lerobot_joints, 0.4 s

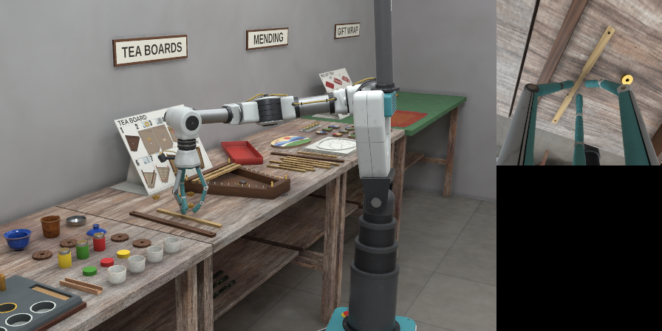R joints 86 -12 -79 45 -106 93 -19, 587 223 35, 0 0 -100, -26 -97 0, 27, tips 0 -20 200, 17 10 200, -18 10 200. Torso joints 285. Base. Camera -212 1920 687, 32 -91 -26, -94 -33 1
{"j1.pos": 85.9, "j2.pos": -12.1, "j3.pos": -78.6, "j4.pos": 45.3, "j5.pos": -106.2, "j6.pos": 92.9, "j7.pos": -18.9, "grip.pos": 16, "thumb_x.pos": 0.0, "thumb_y.pos": -19.7, "thumb_z.pos": 199.9, "index_x.pos": 17.3, "index_y.pos": 10.2, "index_z.pos": 199.7, "middle_x.pos": -17.5, "middle_y.pos": 10.2, "middle_z.pos": 199.9, "t1.pos": 284.9, "forward.pos": 0.0, "left.pos": 0.0, "turn_left.pos": 0.0}

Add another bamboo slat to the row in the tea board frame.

{"j1.pos": 84.4, "j2.pos": -12.6, "j3.pos": -79.5, "j4.pos": 44.5, "j5.pos": -106.8, "j6.pos": 91.3, "j7.pos": -19.0, "grip.pos": 16, "thumb_x.pos": 0.0, "thumb_y.pos": -19.9, "thumb_z.pos": 199.9, "index_x.pos": 17.9, "index_y.pos": 10.6, "index_z.pos": 199.7, "middle_x.pos": -18.2, "middle_y.pos": 10.6, "middle_z.pos": 200.0, "t1.pos": 284.8, "forward.pos": 0.0, "left.pos": 0.1, "turn_left.pos": 0.0}
